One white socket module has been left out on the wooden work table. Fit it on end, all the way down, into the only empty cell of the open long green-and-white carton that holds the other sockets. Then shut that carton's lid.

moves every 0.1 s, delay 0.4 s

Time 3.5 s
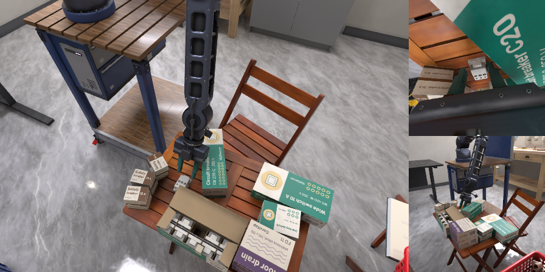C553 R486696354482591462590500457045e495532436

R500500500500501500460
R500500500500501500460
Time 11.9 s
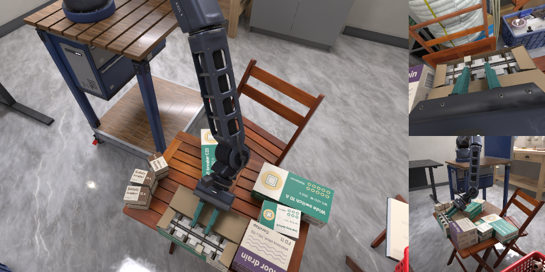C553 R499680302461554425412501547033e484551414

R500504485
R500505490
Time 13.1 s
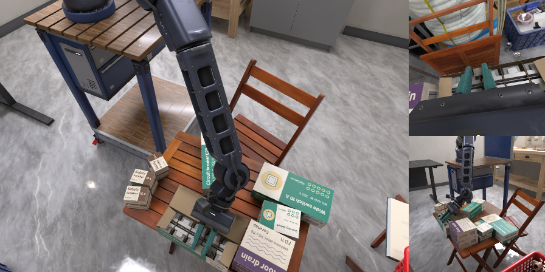C553 R499683289463560429412500547022e476558405

R500499500515500492500
R500498500519500490500
R500498500519500490500
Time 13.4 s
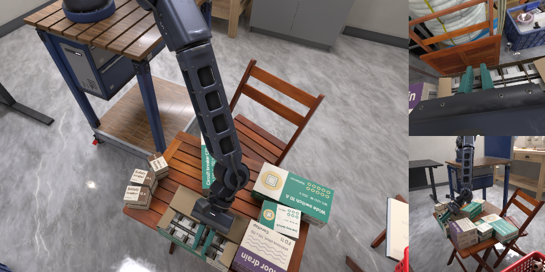C553 R499683289463560429412500547017e476558405

R500497500518500489500
R500496500516500489500
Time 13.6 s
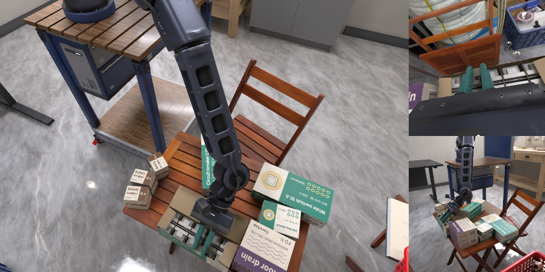C553 R499683289464563431412500547017e474557403

R500496499511500489500
R500496499507499490500
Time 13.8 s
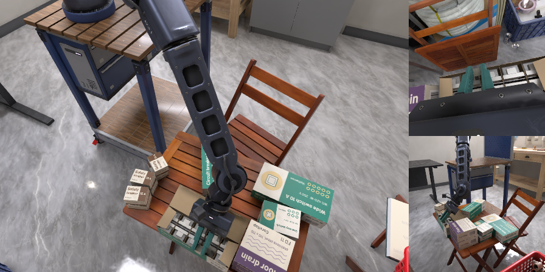C553 R499683289467571437412500547017e466553398

R500497499504499492500
R499497498
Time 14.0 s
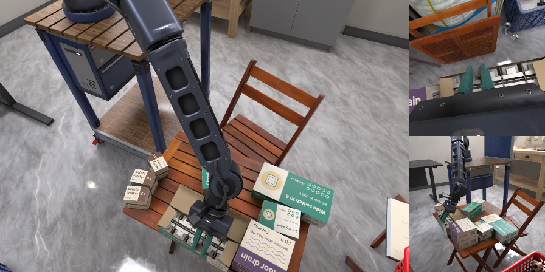C553 R499683289473582449412500547017e458551392

R499498497500500497500
R498498496498500499500
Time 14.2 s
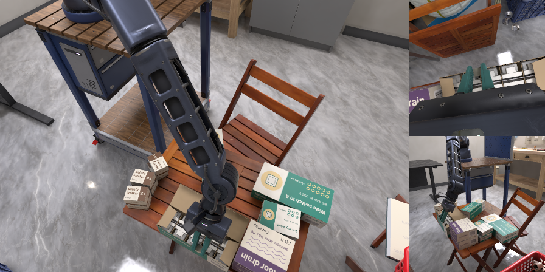C553 R499683289477586455412501547017e451550388

R498498496497500501500
R499498497496500503500
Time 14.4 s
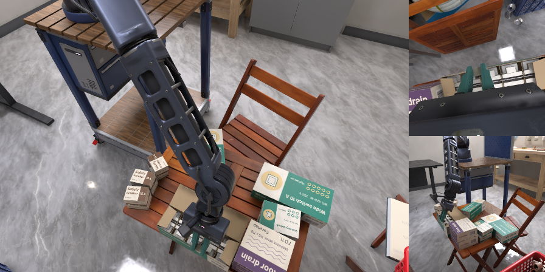C553 R499683289482589459412504547017e447549386

hold
hold
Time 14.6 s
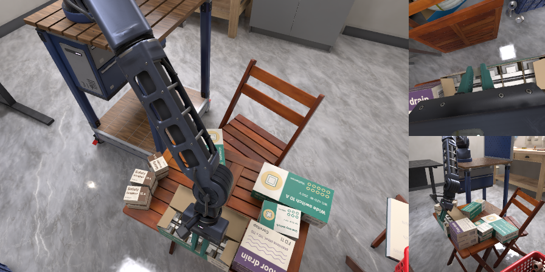C553 R499682288485590460412506547017e446548386

hold
R500498500495500505500
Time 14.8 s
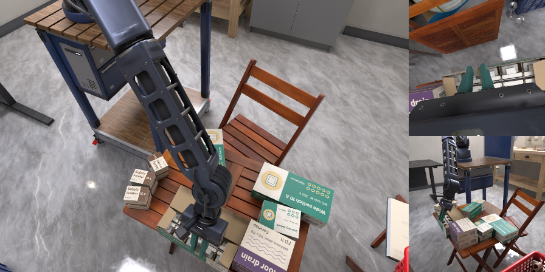C553 R498682288484590459412506547017e447548386

R501494500490501509500
R502486500486501512500
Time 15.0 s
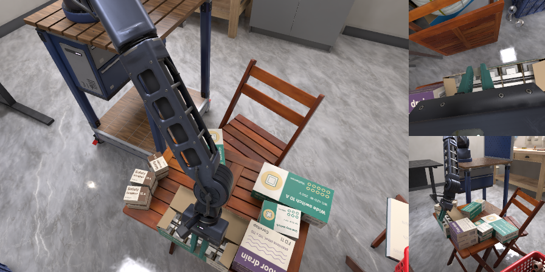C553 R498682287482588456412506547017e449548387

R501479501486501512500
R506471510488501509500
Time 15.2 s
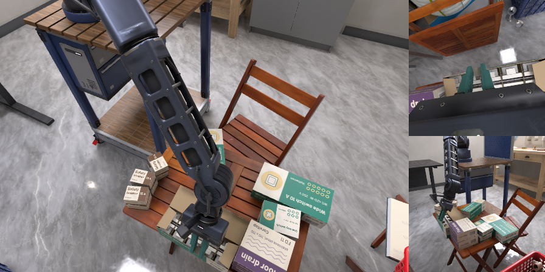C553 R498682287482588456412505547017e449548387

R512466521492501506500
R520468535
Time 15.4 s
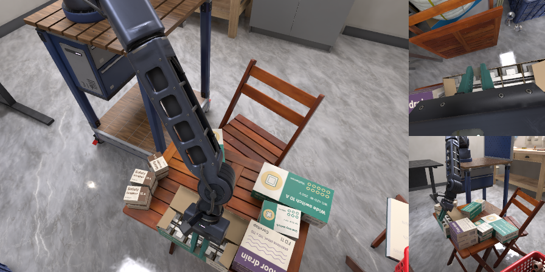C553 R498681287478585451412504547017e454548390

R524475544
R528485551
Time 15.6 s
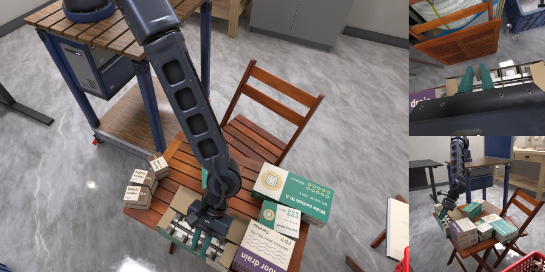C553 R498678287471578444412501547017e461547395

R529493554
R529501553
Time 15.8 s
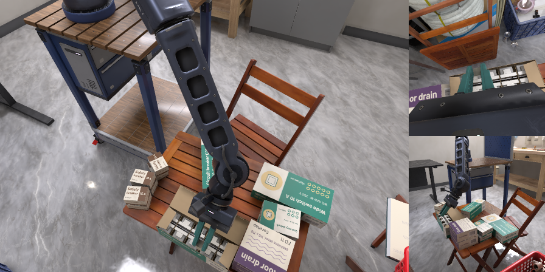C553 R500671290468573439412501547017e466542400

R526507547
R519519534
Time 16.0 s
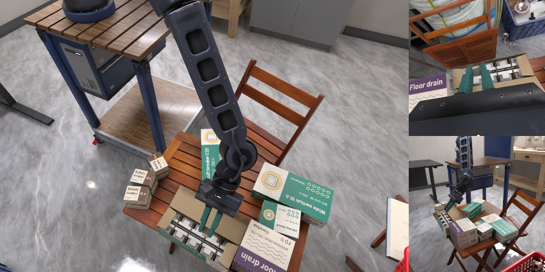C553 R505666298467572439412500547017e470536405

R511530521
R504537508
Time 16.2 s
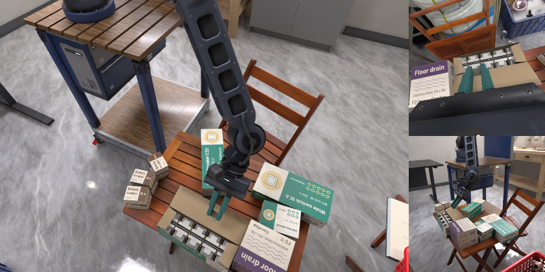C553 R510664309467572439412500547017e474531411

R499535500
R495526491
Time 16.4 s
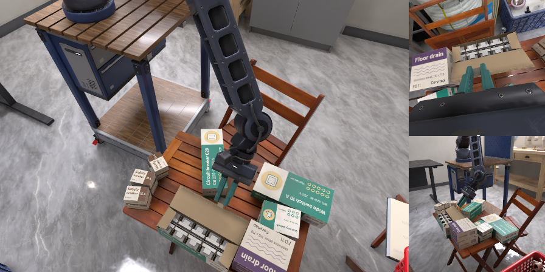C553 R515665318467572439412500548017e479530416

R491512484
R489493479
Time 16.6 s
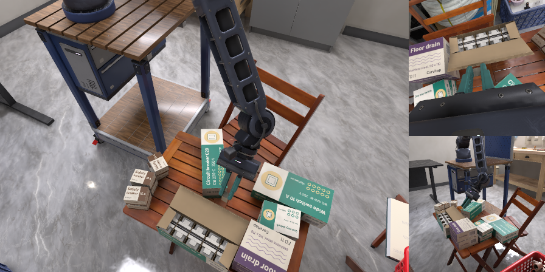C553 R518671323467572439412500548017e481533418

R487479477
R486472474
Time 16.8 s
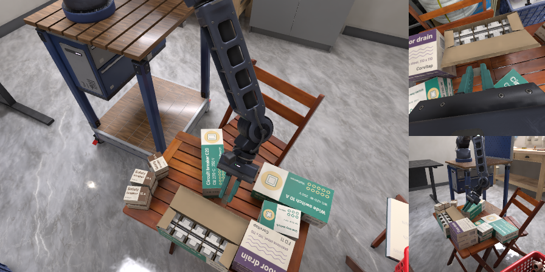C553 R518678323467572439412500548017e483539417

R484474471
R481478467
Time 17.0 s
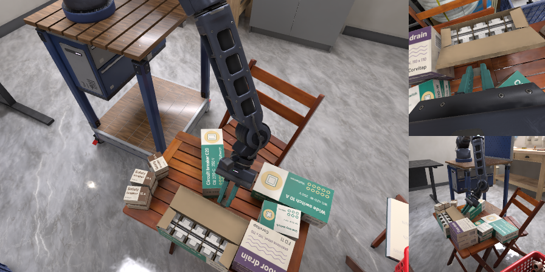C553 R517681321467572439412500548017e482542415

R481483466
R480492464
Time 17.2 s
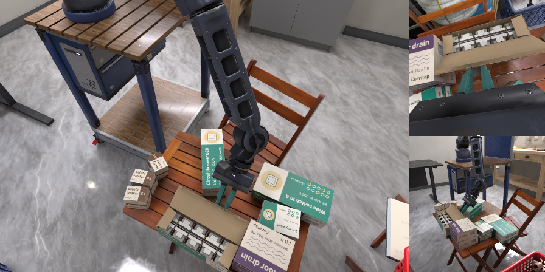C553 R515679317467572439412500548017e480540413

R481501465
R483513470
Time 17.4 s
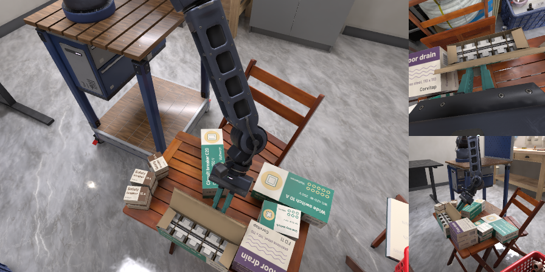C553 R511672311467572439412500548017e477537411

R487519476499499500500
R492523484498499501500
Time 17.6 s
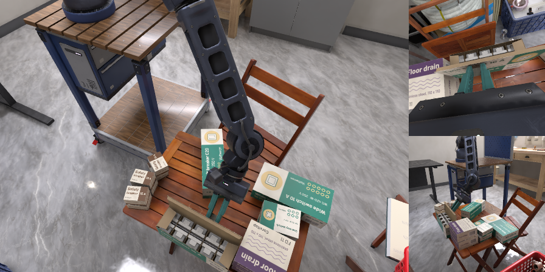C553 R507669304467572439412500548017e473536408

R494522489497500501500
R496519494
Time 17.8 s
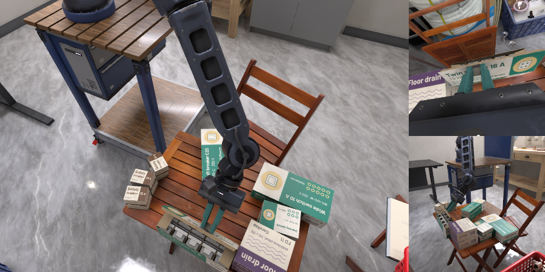C553 R504669297467572439412500548017e470538404

R497514495498500501500
R497505495497500502500
